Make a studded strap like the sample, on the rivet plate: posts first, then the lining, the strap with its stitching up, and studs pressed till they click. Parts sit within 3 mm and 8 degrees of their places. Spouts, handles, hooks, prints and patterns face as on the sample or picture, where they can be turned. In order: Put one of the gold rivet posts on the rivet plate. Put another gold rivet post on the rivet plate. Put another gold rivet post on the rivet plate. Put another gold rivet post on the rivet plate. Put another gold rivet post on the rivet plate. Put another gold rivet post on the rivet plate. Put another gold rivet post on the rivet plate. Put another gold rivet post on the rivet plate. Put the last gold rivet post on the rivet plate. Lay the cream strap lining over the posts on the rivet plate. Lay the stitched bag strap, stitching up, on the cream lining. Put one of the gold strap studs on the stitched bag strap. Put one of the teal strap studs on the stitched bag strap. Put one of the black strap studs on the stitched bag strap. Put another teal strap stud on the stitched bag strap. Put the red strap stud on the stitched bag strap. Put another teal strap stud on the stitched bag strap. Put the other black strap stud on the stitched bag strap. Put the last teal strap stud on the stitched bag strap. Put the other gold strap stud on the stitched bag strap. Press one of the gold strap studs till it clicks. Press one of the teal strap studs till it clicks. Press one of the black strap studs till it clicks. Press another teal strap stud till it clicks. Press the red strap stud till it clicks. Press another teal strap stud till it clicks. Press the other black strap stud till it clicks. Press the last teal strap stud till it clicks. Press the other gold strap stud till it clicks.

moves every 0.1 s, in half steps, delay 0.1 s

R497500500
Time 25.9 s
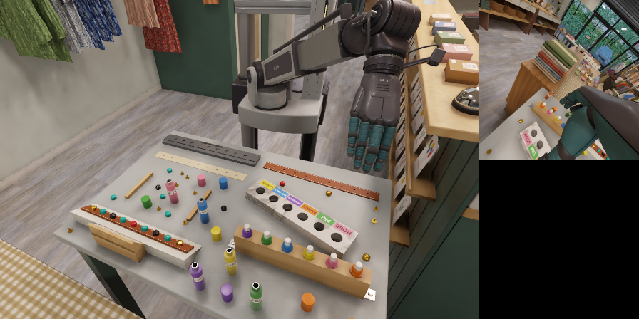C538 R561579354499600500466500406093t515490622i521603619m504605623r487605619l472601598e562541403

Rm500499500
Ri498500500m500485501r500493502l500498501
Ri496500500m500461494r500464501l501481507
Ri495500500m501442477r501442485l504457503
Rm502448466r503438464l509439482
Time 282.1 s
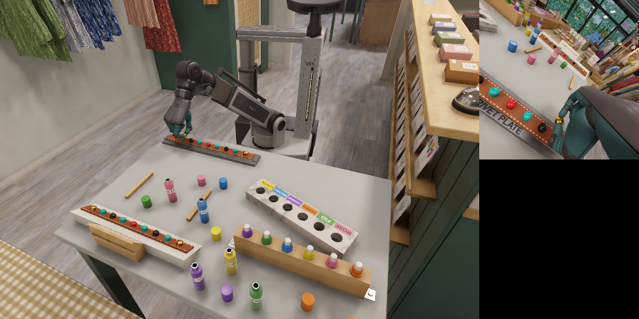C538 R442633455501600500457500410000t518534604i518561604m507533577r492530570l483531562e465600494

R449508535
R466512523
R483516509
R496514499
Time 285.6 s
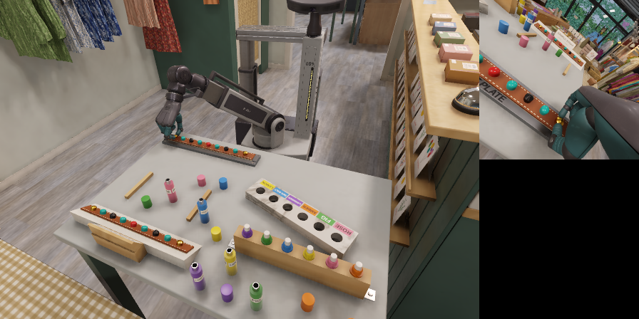C538 R433639463501600500457500410000t518534605i518562605m507533577r492530570l483531562e458606500

Rt500499500i500501500r500500499
Rt500496501i499503500
Rt500496500i499504500
Rm500501503r500501502l500500502
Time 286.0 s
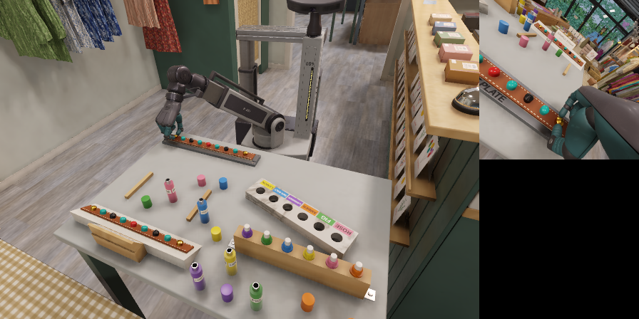C538 R433639463501600500457500410001t518532604i518563605m507533577r492530570l483531562e458606500

Rr500501503l499501504
Rm500501503l499501504
Rm500501503r499501503l500501504
Rm500501503r499501503
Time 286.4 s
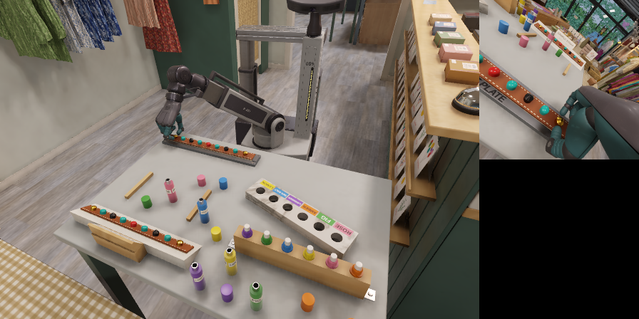C538 R433639463501600500457500410006t518529604i518567605m507534580r492531573l482532566e458606500

Rm499501503l500501502
Rm499501503r500500502l500501502
Rm500501503r500500502
R499490499m500501503
R499480499m500501503
R500476497l501500501
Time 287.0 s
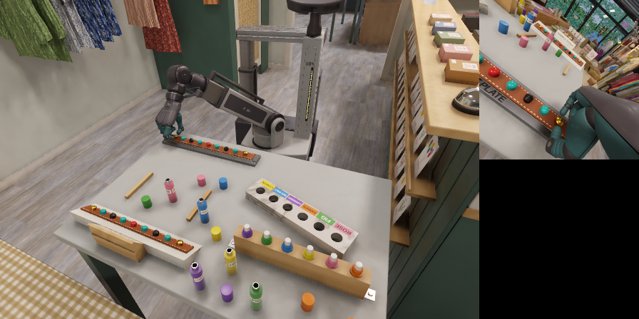C538 R433639463501600500457500410007t518529604i518567605m507535584r491531578l482533569e458605500

R500478497l501500502
R499486499l500500501
Rl500500501
hold
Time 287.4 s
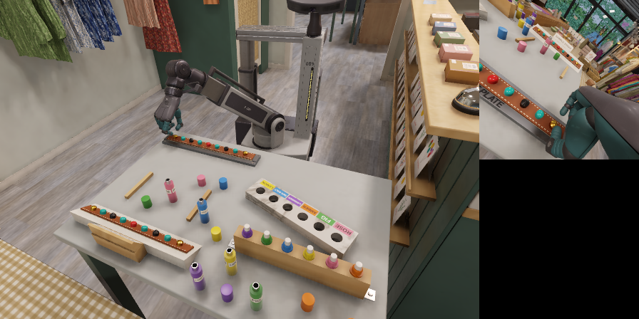C538 R433634463501600500457500410008t518529604i518567605m506536586r491532578l482532570e457601500

hold
R499504499t500503500i500497500
R499506499t500505500i501496500
Ri501496500
Ri501495499
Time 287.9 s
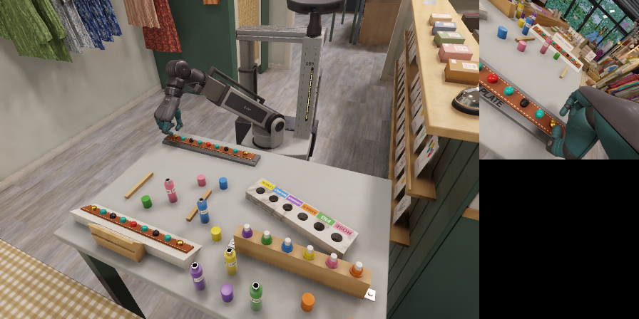C538 R433635463501600500457500410004t518531604i518565605m506536586r491531578l482532570e457601500

Ri500495499
Rt500501500i500495499
Rt500502500i501496499
Rt500503500i501496499
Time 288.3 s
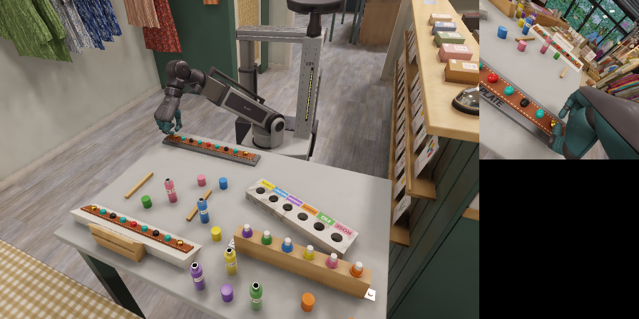C538 R433635463501600500457500410000t518534604i519559604m506536586r491531578l482532570e457601500

Rt500504500i501496499
Rt500504500i500496499
Rt500504500
Rt500503500
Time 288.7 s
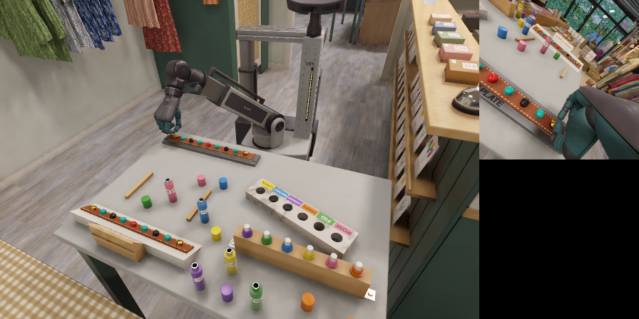C538 R433635463501600500457500410000t518538604i520554603m506536586r491531578l482532570e457601500

Rt500503500
R499502499t500503500
R499506499
R499512499t500503499
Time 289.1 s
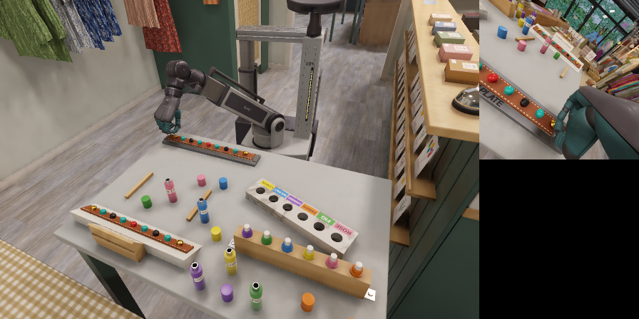C538 R433635463501600500457500410000t517541605i520554603m506536586r491531578l482532570e457601500

R500516497t500499498
R500516497t500500498i500497499m500499497r500499496l501499498
R499516499m500498496l501499496
R499518499t501502499i501496498m500498496r500499496
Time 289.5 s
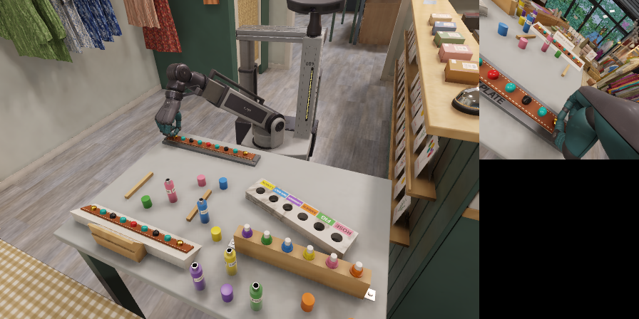C538 R433638463501600500457500410000t517541603i520553602m506535585r491531577l482532569e458604500

R499524499t501505498i501495497m500498496r500499496l501499496
R499528499m500498496r500499496l502500496
R499526499m500499496r500499496l502500496
Rm500499496r500499496l501500496
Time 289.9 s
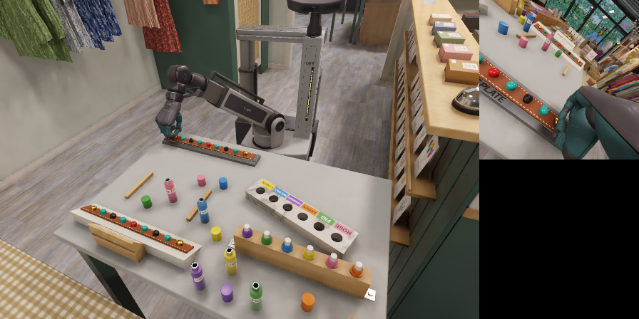C538 R433639463500600499457500410000t517542599i520552599m506533580r492530573l483531564e458605500

Rt501504502m500499496r500499496l501500496
Rt501502503i500498502m500499496r500499496l500500498
hold
R499522499m500501500r500501498l500500502
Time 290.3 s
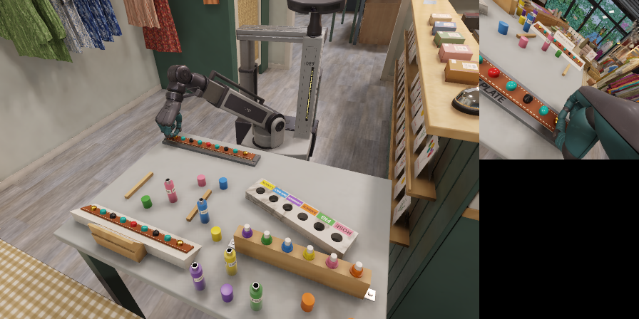C538 R433639463500600499457500410000t517542599i520552599m507532575r492529569l483531559e458605500

R499510499
R499496499
R503486497t501503501i500497500m500500499r500500498
R510482495t501504499i501496498m500500498r500500497l501500500
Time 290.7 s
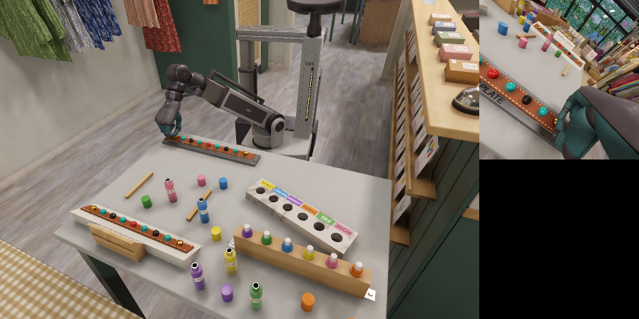C538 R433638463501600500457500410000t517541602i520552602m507533576r492530568l483531560e457604500

R522486490t501506497i501495497m500500497r500500496l501500499
R530494484m500500497l501500498
R532500483m500500497r500500496
R526506486m500500497r500500496l500500499
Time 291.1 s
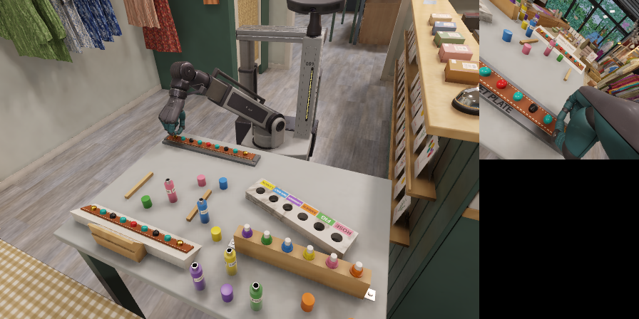C538 R438635460500600500457500410000t517542603i520551602m507533572r492529566l483531558e461602499

R514514491
R504520496500500500500t501502499i501498499m500499498r500499497l500500498
R500520497t500501500i500500499m500500502r499500499l501500502
R499520499t501500501m500500504r499500502l501500504
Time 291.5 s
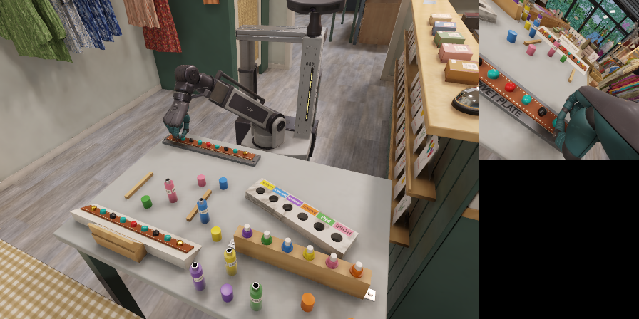C538 R441638459500600500457500410000t517542602i521552601m507532570r492529564l483531556e465605497

R499526499t501502501i500498499m500501506r499501504l501500506
R499528499t502504500i501496499m500500503r500501501l501500504
Rm500500499r500500498l501500500
R497526497i500495500m500500497r500500496l501500498
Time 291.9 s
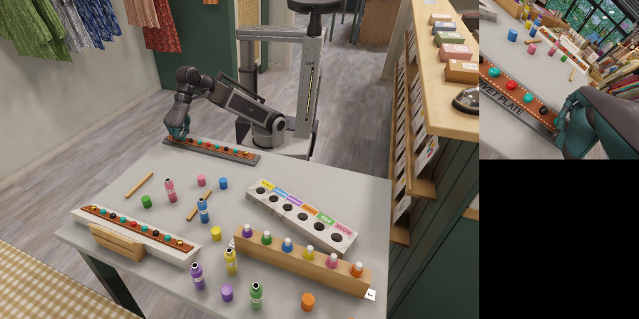C538 R441639459500600499457499410000t517542599i521552598m507533575r492530568l483531560e465606498

Rt501504502m500500496
Rr500500496l500500499
R496520499i500496501
R496508499t502502504i500498502m500500501r500500499l501500501
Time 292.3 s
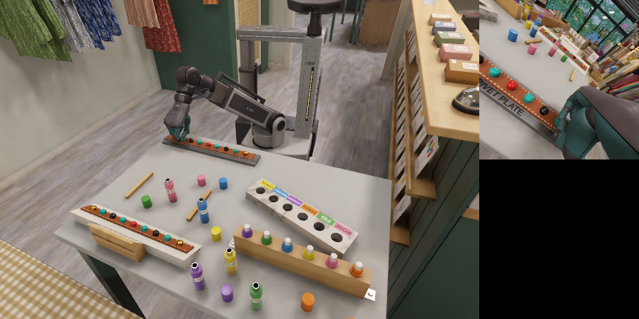C538 R442639459500600499457499410000t516542598i521551598m507533571r492529565l483531557e465606497

R497494497m500500503r499500501l501500503
R500482497t502503503i500498501
R507478495t502504500i501496498m500500501r499500500l501501502
R522482490t501506497m500500499r500500498l501501500
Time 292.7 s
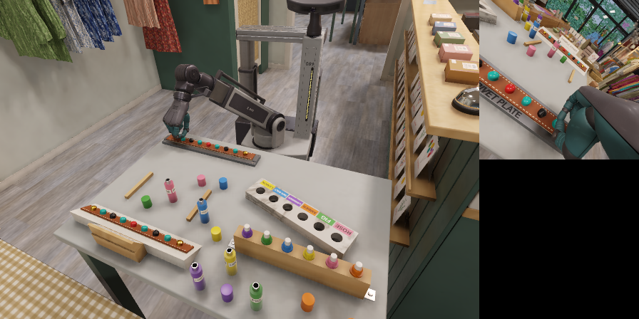C538 R442636459500600500457500410000t517541603i520552602m507533573r492529566l483530559e465604497

R532492486i501495497m500500498r500500497l501500499
R533500484m500500498
R526508486m500500498l501500499
R514514491t502505498m500500498r500500498
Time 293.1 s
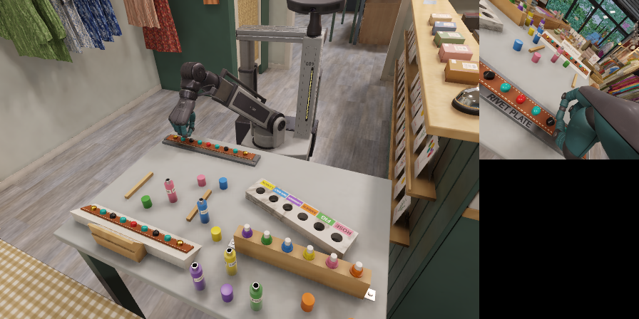C538 R448635456500600500457500410000t516542602i523551602m507533571r492529565l483530558e470602495

R504518496t501500500i498500499m500500499
R499520499m500500503r500500501l501500503
R499522499i498500499m500500505r499500503l501500504
R499526499t501501501i499498499m500501506r499501504l501500505
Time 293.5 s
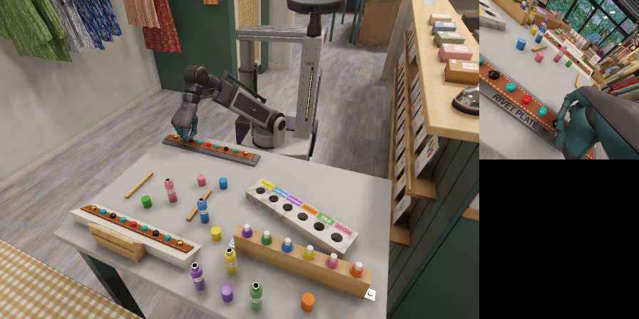C538 R450638455500600499457500410000t516542601i521552601m507533572r492529565l483531558e472605495

R496528499t502504500i500495498m500500502r499500501l501501503
R497526500m500500498r500500497l501500500
Rt503504503i501495501m500499496l501500498
R496524502t503504503i501495501r500500496
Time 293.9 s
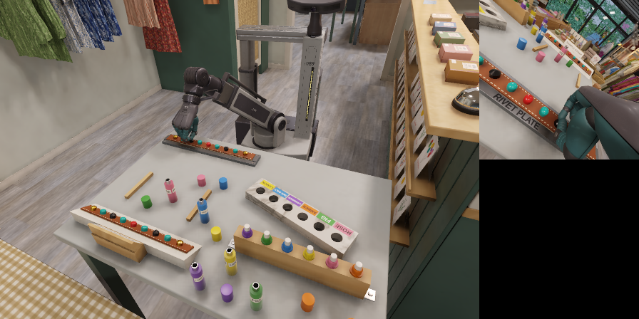C538 R450639455500600499457499410000t515543598i520552598m507533574r492529568l483531560e472606494

Rt502503503i500496501m500500498r500500496l500500499
R496520502t502502504i499498502m500500501r500500499l501500501
R497508500m500500503r499500501l501501503
R497494500m500500504
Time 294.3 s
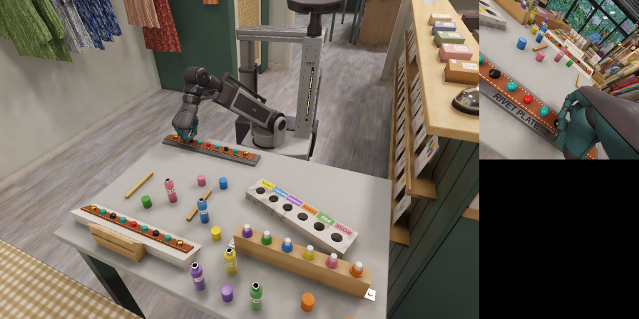C538 R450638455500600500457500410000t516543598i521551599m507533572r492529565l483530558e472606494

R500486500t502502502i500497500
R508482497t502503500i500495498m500501500r500500498l501500501
R521486489t502505498i500495497m500500498r500500497l501500499
R532494483i501495497m500500497r500500496l501500498
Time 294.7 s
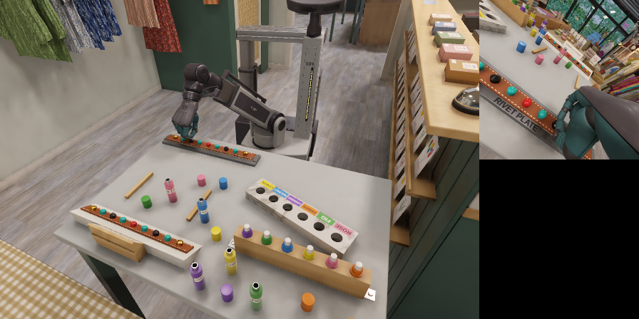C538 R451635455500600500457500410000t516542603i520552602m507533575r492529567l483531560e472603494

R532500483m500500496
R526508486t502505497m500500497r500500497l501500499
R514518491i498496497
R503524497t502501499i497499499m500499498r500499497l500500498
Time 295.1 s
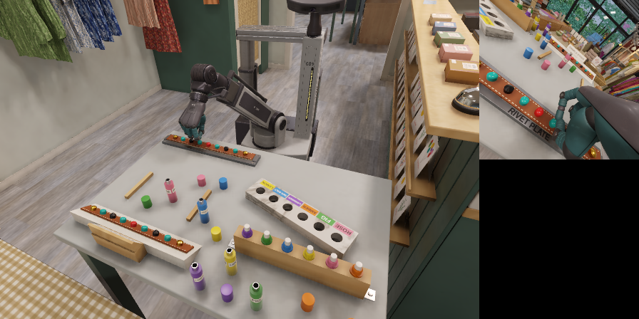C538 R458636452500600500457500410000t517543602i524551602m507533571r492529565l483531557e478603492

R499522499t501500500i497500499m500500501r499500499l501500501
R499522499i499498499m500500504r499501502l501500504
R497526497t502504500i500497499m500501505r499501504l501500505
R496530499t503505500i501495498m500500502r500500501l501500502
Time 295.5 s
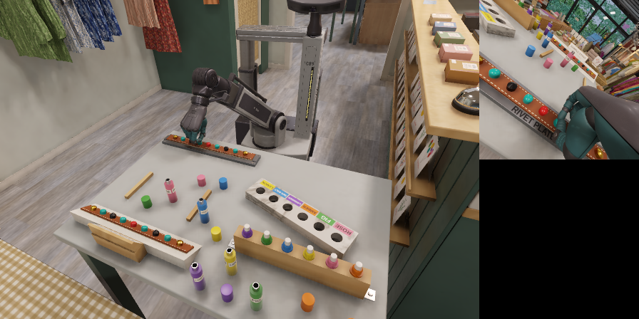C538 R458639451500600499457499410000t516542600i520552600m507533573r492529566l483531558e479606492

Rm500500498r500500497l501500499
Rt502505501i500495500
R497500497500500500500m500500497l501500498
hold
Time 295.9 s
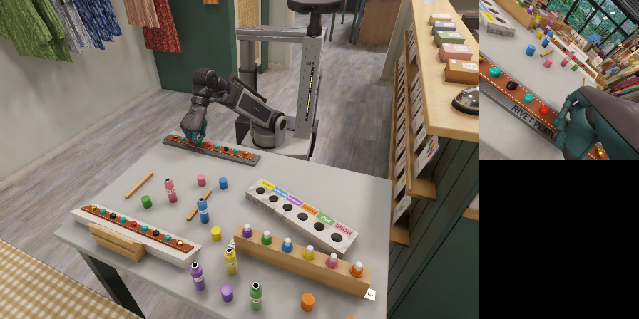C538 R458639452500600499457499410000t516542599i521551599m507533572r492529565l483531558e478607492

R499506499r500500498
Rm500500499
hold
Ri501496498
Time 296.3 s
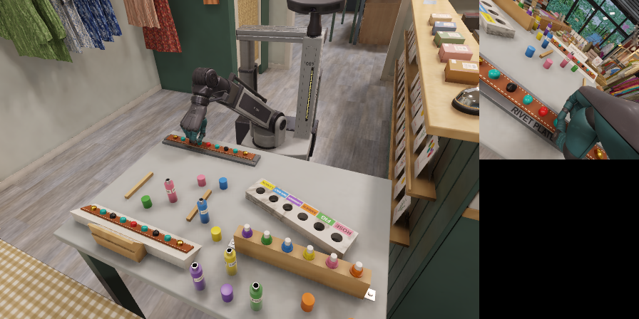C538 R458638451500600499457499410000t516542600i520551601m507533570r492529564l483530557e479606492

R494508500t502500502i500501500
R494506500503500500500m500500503r499500501l501501503
R500496497t502502501i500499499m500500505r499500502l501501504
R508488494t502504499i501496498m500500503r499500500l501500503
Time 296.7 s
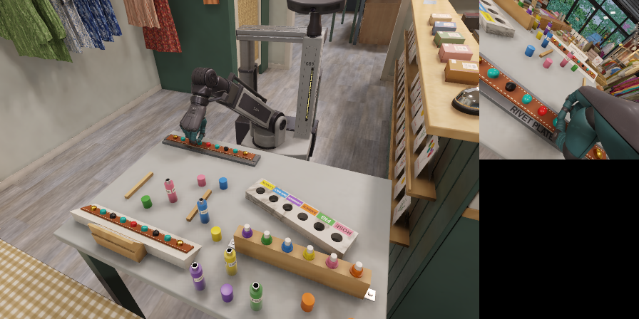C538 R457638451500600500457500410000t516542601i521552601m507533572r492529565l483531558e478606492

R522488490t502505498m500500499r500500498l501500500
R532494486m500500497r500500497
R532500483t502505498i498496498m500500497r500500497l501500499
R526506486m500500498
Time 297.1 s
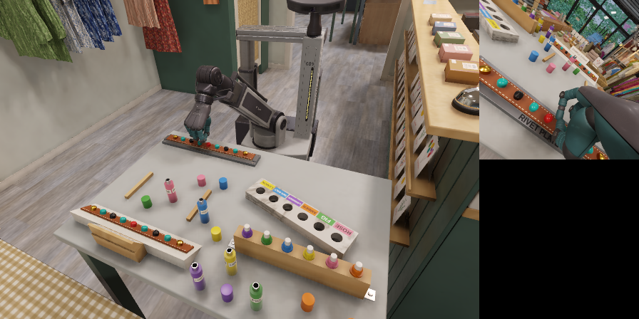C538 R463636449500600500457500410000t517543602i524551601m507533572r492529565l483531558e482604490

R515514492l501500499
R504518496
R499520499t501502499i498498498m500499498r500500497l500500498
R496524499t501501500i498498499m500500502r499500500l501500502
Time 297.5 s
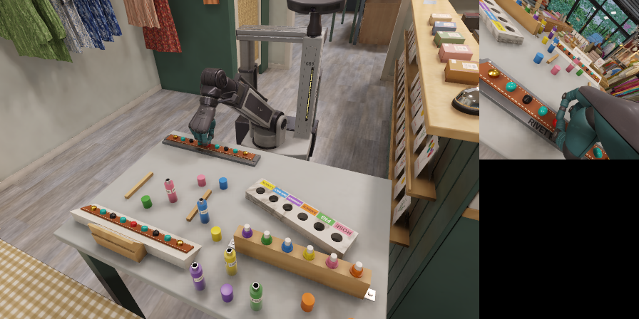C538 R466638448500600500457500410000t516543601i522551601m507533570r492529564l483531557e485606489

R496528499t502504500i499496499
R496532499m500500502r499500500
Rm500500499l501501501
R497530497t503502504i500498502m500500501r500501499l501501501
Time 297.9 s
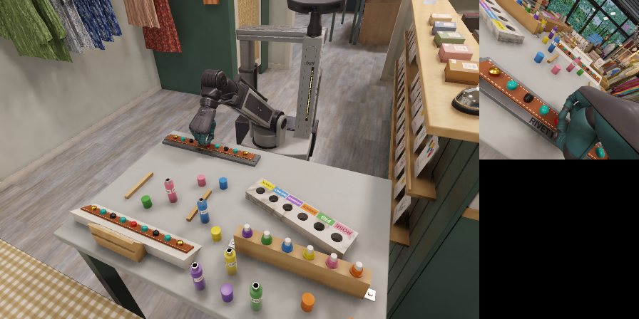C538 R466639448500600499457499410000t516542598i521551598m507532572r492529565l483530558e485607489

Rt502502504m500501503r500501501l501500503
Rm500501504r500500502l501500504
R496526499
R496514499m500500502r500500501
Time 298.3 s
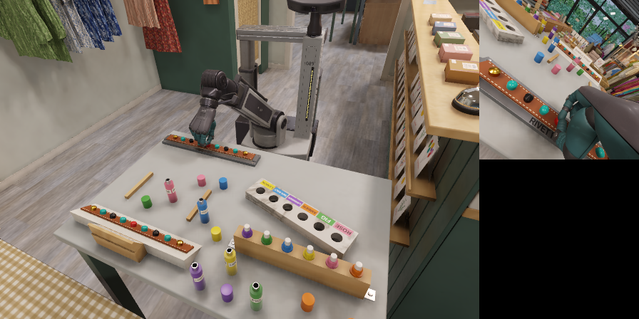C538 R466639448500600499457499410000t516542598i521551598m507533575r492529567l483531560e485607489

R497502497l501501502
R500492497
R507486495t503503502l501500501
R518486492t502505499i500496498m500500499r499500498l501500500
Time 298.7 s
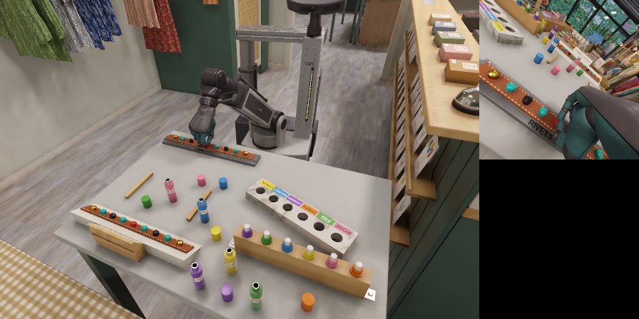C538 R466638447500600500457500410000t516541602i521551601m507533576r492530569l483531561e485606489

R529492486m500500497r499500496l501500498
R532500483t502506498i501495497m500500496
R526506486t502506497m500499496r500500496l501500498
R512514492r500500497l501500498
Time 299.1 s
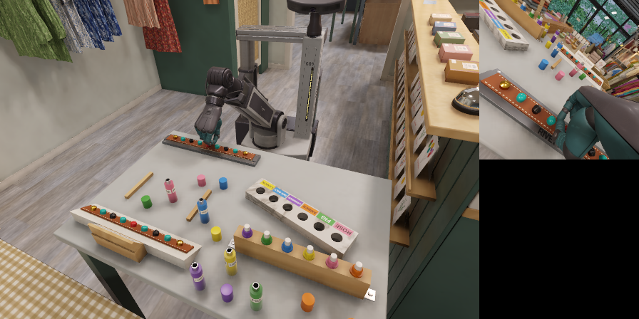C538 R472636445500600500457500410000t516542603i520551602m507533573r492530566l483531559e490604487

R503520497m500500498
R499522499t502500500i500500499r500500498
R497526497t502501500i500499499m500500503r499500501l501500503
R497532497t502505500i500497499
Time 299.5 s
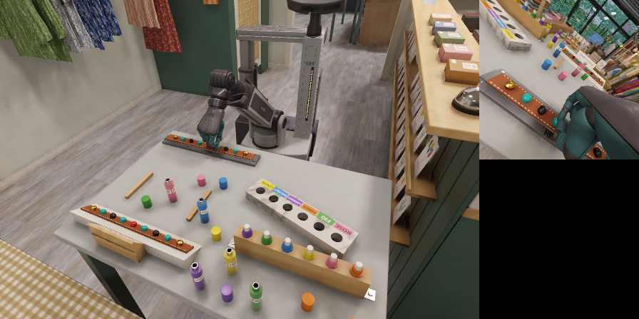C538 R474639444500600500457500410000t516542600i521551600m507533570r492529564l483531557e491606486

R499534499i500496500m500500501r499500499l501500501
R497534497m500500498
Rr500500497l501500499
Rm500500498
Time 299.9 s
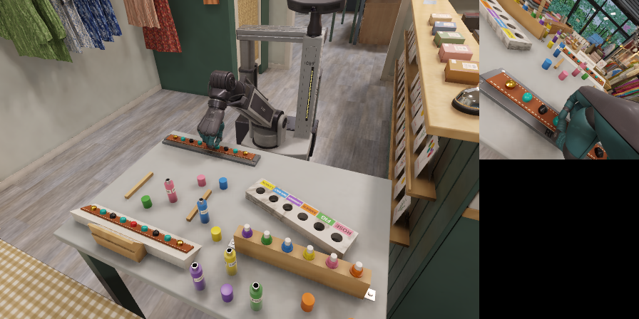C538 R474639444500600499457499410000t516542598i521552598m507533572r492529565l483531558e491607486

hold
R497530497
R497518497
R497504497
R503490497m500500499
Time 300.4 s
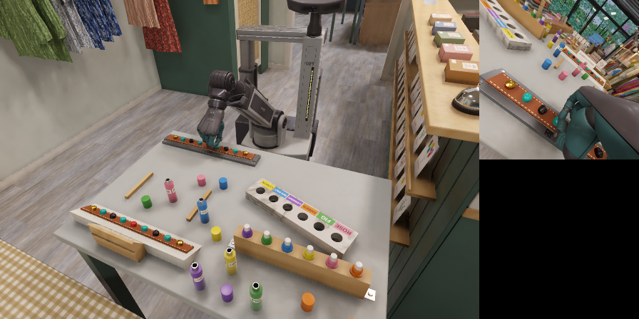C538 R473639444500600499457500410000t516542599i521551598m507533570r492529565l483531557e491607486

R508482497
R521484492r500500498l501500500
R530492484t502505497i501495497
R532500483
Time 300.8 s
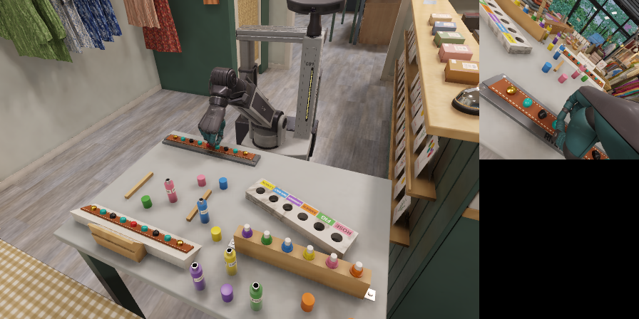C538 R476636443500600500457500410000t516542603i520551602m507533570r492529564l483530557e493604485

R526506486
R515514492
R504518496
R499520499t502501500i500499499
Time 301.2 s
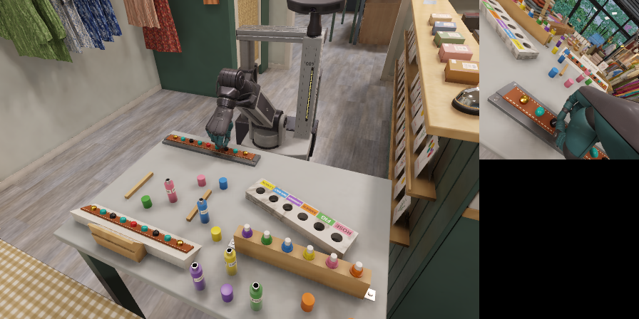C538 R482637440500600500457500410000t516542603i520551602m507533570r492529564l483530557e498605483

R499526499t502502500i500498499m500500504r499500501l501501503
R497530497t503505500i501497499
R497534497i500496500m500500502r499500500l501500502
Rt502505501m500500499r500500498l501500500
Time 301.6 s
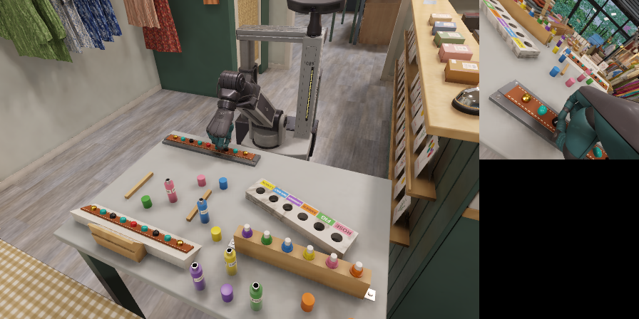C538 R482638440500600499457499410000t516542599i521551599m507532572r492529565l483531558e498606483

R497532497i500496501m500500497
R497532497l501500499
hold
R499528499
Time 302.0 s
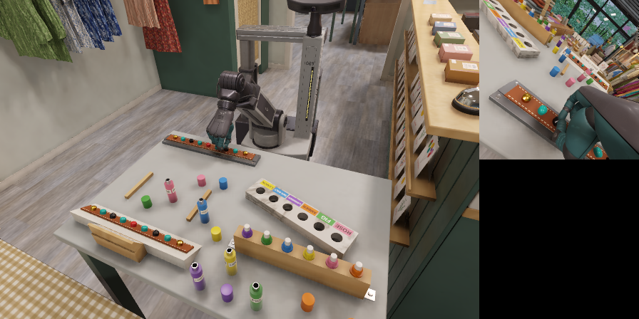C538 R482639440500600499457499410000t516542598i521551598m507533571r492529565l483531558e498607483

R497516497r499500498
R499502499
R503492497
R507486495
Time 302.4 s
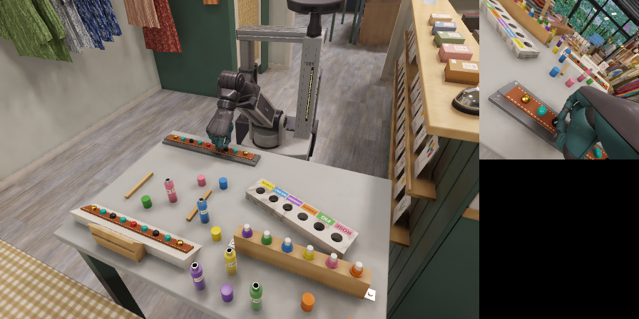C538 R482638440500600500457500410000t516542600i520551600m507533570r492529564l483531557e498606483

R519488491r500500499
R530494484t502506498
R532500483
R526506486i501495497
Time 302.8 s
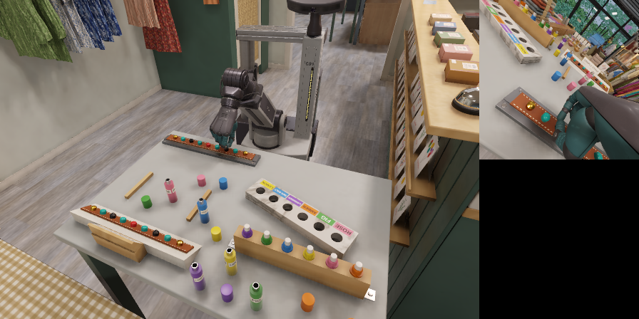C538 R486636438500600500457500410000t516542603i520551602m507533570r492529564l483531557e501604481

R514516491
R503524497
R499524499t502501499i500499499
R497528497t502502500i500498499m499500503r499501501l501500503
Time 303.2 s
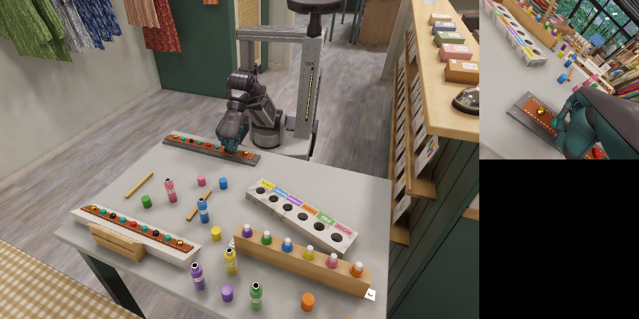C538 R490638436500600500457500410000t516542602i520551601m507533570r492529564l483531557e505606480

R497534497t503505499i501496498
R499536499m500500501r499500500l501500502
R499536499m500500499r500500498l501500500
Rm500500498
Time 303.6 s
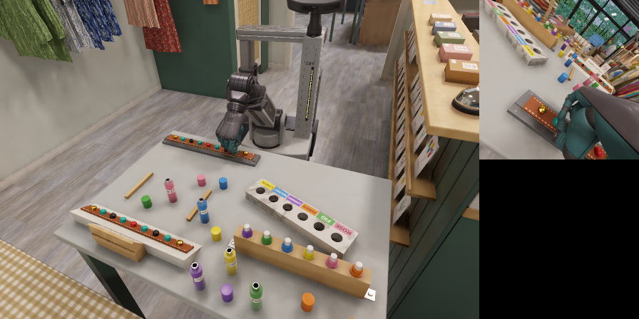C538 R490639436500600499457499410000t516542598i521551598m507532573r492529566l483530559e504607480

Rl501500499
Ri499497502r500500498
R498528496m500500499
R497516497
